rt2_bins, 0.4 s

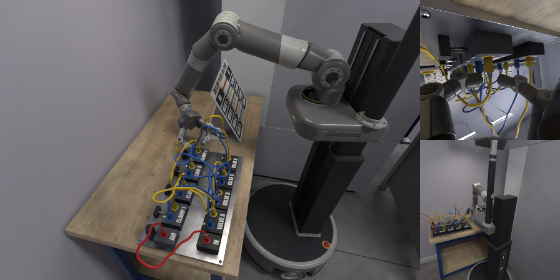R 538 63 81, -36 81 -47, -93 -32 17, 22, tips 0 -24 157, 30 124 157, 0 22 160, -30 121 160. Base. Camera 430 793 747, 6 -76 -65, -100 -6 -2

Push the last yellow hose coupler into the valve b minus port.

0 130 124 132 128 128 128 218 128 128 128 128 128 128 128 128 128 128 128 128 128 128 128
